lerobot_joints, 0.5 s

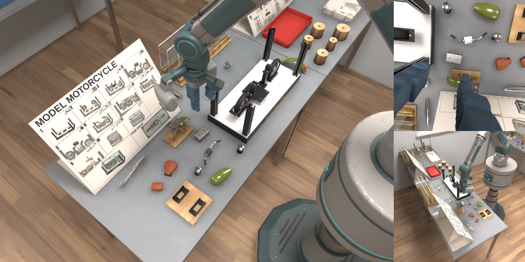R joints -15 41 101 0 39 26, 573 143 954, -1 0 -100, 19 98 0, 45. Torso joints 267. Base. Camera 192 595 1706, 36 -42 -83, -78 -62 -2
{"j1.pos": -14.7, "j2.pos": 40.9, "j3.pos": 100.8, "j4.pos": 0.1, "j5.pos": 38.5, "j6.pos": 25.7, "grip.pos": 50, "t1.pos": 266.6, "forward.pos": 0.0, "left.pos": 0.0, "turn_left.pos": 0.0}

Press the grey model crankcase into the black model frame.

{"j1.pos": -13.6, "j2.pos": 45.7, "j3.pos": 99.1, "j4.pos": -0.2, "j5.pos": 35.4, "j6.pos": 67.6, "grip.pos": 50, "t1.pos": 266.5, "forward.pos": 0.0, "left.pos": 0.0, "turn_left.pos": 0.0}
